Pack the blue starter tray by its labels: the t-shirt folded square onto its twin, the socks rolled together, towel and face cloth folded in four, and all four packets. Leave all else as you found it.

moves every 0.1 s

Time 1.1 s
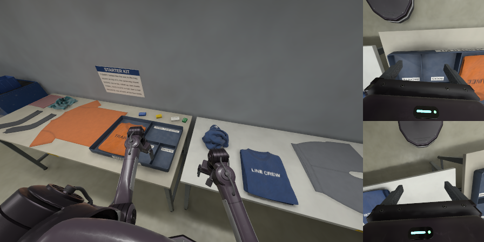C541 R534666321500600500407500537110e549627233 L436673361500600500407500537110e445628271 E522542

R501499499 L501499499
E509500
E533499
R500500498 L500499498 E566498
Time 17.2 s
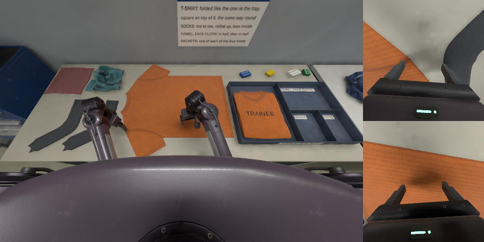C563 R512658331501600508404503474097e545623246 L404662323500600500406500535097e442623242 E500563

R535496495512489498500 L514488488500511500500
R534496495512489499484 L513489490500511500489
R531497495512489499500 L512492490499510500500
R528497495512489498500 L512494490500510500500
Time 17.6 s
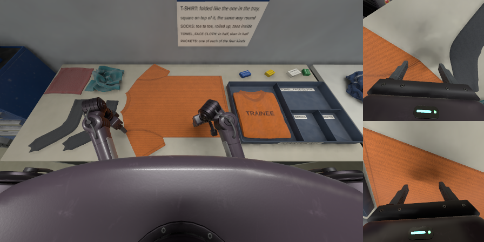C563 R526656329500596526409511459081e557623235 L409658319500600500413500550081e445623239 E500563

R525497495508487497500 L511495490500510500500
R523497495504486496495 L511496489500510500495
R521497495501485495500 L510497490500510500500
R520498495500484495500 L509498491500509500500
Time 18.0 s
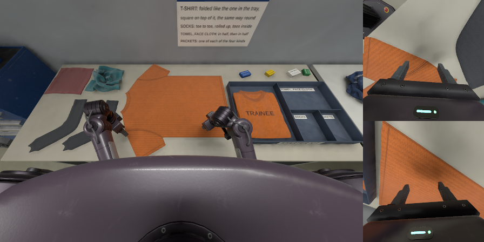C563 R536655327499594534421520442076e560622228 L414656315499600500422500563076e449623235 E500563

R520498495499485495500 L508498491500509500500
R519498495499486494500 L508498491500509500500
R511499497499491496500 L505498494500505500500
Re501499496
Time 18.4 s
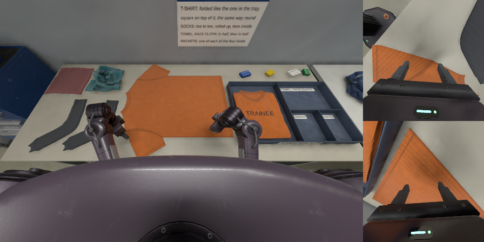C563 R544655326499595532436524427076e551622226 L417655312499600500430499571076e451622232 E500563

hold
R500499499e509498492
Re509498492
R503499498501498499495 L501499498500501500495
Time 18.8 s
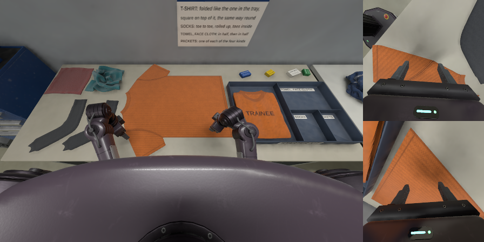C563 R544655326499595532436524427076e553621223 L417656312499600500430500571076e451622231 E500563

R510499497500492497500 L505499495500505500500
R516498495500487496500 L508498492500508500500e500499490
R517498495500485495500 L508498491500509500500e499498488
R514498495499486495500 L507498491500508500500e499498490
